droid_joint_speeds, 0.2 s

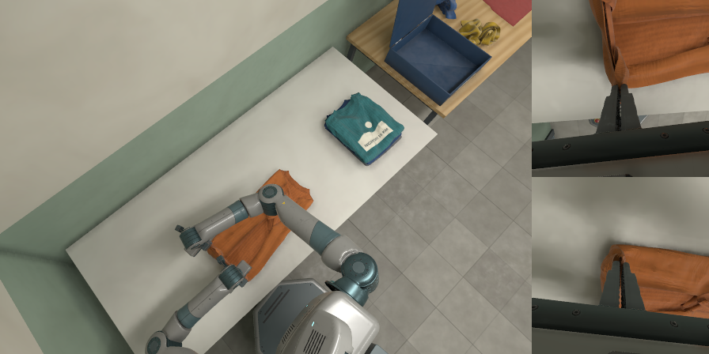R joints 67 10 -81 84 65 -98 72, 606 -3 919, 0 -11 -99, -1 -99 11, 4. L joints 58 21 -83 126 61 -96 99, 396 5 920, -1 -11 -99, -1 -99 11, 4. Torso joints 824. Base. Camera 247 6 2425, 23 -26 -94, -76 -65 -1

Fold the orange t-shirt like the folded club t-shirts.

[0.01, 0.15, 0.06, 0.16, 0.04, -0.02, -0.01, 1.00, 0.06, -0.15, 0.02, -0.05, 0.08, -0.09, 0.09, 1.00, 0.000, 0.000, 0.000, 0.00]
